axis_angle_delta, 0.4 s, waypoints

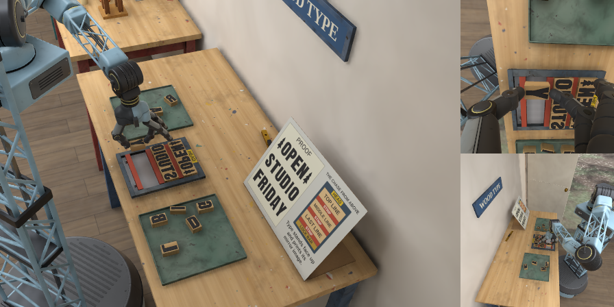R 348 -165 950, 3 -2 -100, 78 -62 4, 47, tips 0 -36 176, 30 110 167, 0 34 178, -30 110 168. Base. Camera -603 -1003 2139, 64 31 -71, 49 -87 5

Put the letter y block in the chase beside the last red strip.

position: -0.5 -0.5 -1.5; rotation: 0.11 0.38 0.92 1.1; gripper: 3.2; thumb: 0.0 0.3 0.0; index: 0.0 0.1 0.0; middle: 0.0 -0.4 -0.1; ring: 0.0 0.1 0.0
base: 0.0 0.0 0.0
